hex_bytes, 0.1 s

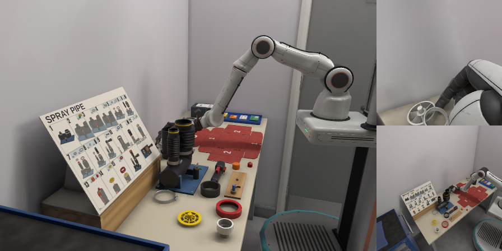R -125 562 1371, -60 61 -51, -71 -13 69, 22, tips 21 35 176, 22 97 178, 9 61 97, -14 57 86, -30 57 78. Base. Camera 586, 0 32 95, 100 -1 0

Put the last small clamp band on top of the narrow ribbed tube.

80680C7F7800800800F228008008008008008008017FD7EE8018027EF8018027F2800800800
